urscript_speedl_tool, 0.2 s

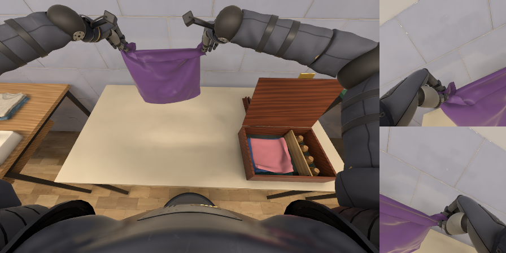R 56 286 562, -19 92 35, 9 -34 94, 0, tips 13 43 124, 20 51 126, 2 46 125, -13 47 121, -27 49 109. L -261 286 567, 20 92 34, 5 34 -94, 0, tips 15 -41 125, 21 -50 126, 5 -50 125, -13 -47 122, -27 -49 110. Base. Head 0 57. Camera 709, 0 84 54, 100 0 0

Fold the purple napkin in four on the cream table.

speedl(in_tool([-0.003, 0.054, 0.052, -0.13, 0.01, -0.02]), a=5) # right
rq_move(255) # right
set_thumb([0.000, 0.000, 0.000]) # right
set_index([0.000, 0.000, 0.000]) # right
set_middle([0.000, 0.000, 0.000]) # right
set_ring([0.000, 0.000, 0.000]) # right
set_little([0.000, 0.000, 0.000]) # right
speedl(in_tool([-0.006, -0.055, 0.054, 0.14, 0.00, -0.01]), a=5) # left
rq_move(255) # left
set_thumb([0.000, 0.000, 0.000]) # left
set_index([0.000, 0.000, 0.000]) # left
set_middle([0.000, 0.000, 0.000]) # left
set_ring([0.000, 0.000, 0.000]) # left
set_little([0.000, 0.000, 0.000]) # left
set_base([0.000, 0.000, 0.00])
set_head([0.00, 0.00])
